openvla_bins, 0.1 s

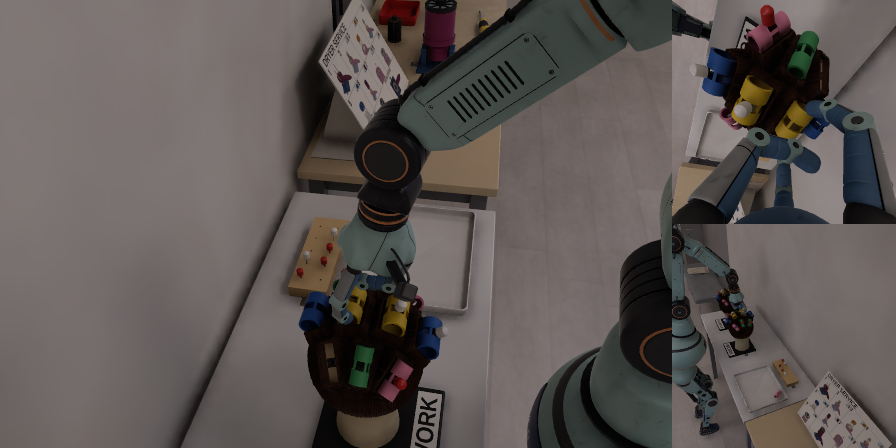R 39 100 796, -9 74 67, -97 -22 10, 51, tips 0 29 102, 31 19 147, -32 18 147. Base. Camera 867, -5 -75 -65

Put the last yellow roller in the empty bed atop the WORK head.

128 128 128 128 128 128 102 128 128 128 128 128 128 128 128 128 128 128 128
